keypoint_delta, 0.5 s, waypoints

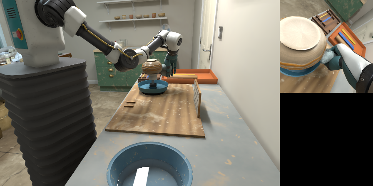R 160 297 1060, -4 98 -21, -2 21 98, 0, tips 17 46 121, 22 59 125, 4 55 125, -13 51 122, -28 54 109. Base. Camera 412, -2 36 93, 100 5 0

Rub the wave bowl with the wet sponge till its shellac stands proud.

R496480494521500502521500502t501521489i498483493m500493496 B500500500
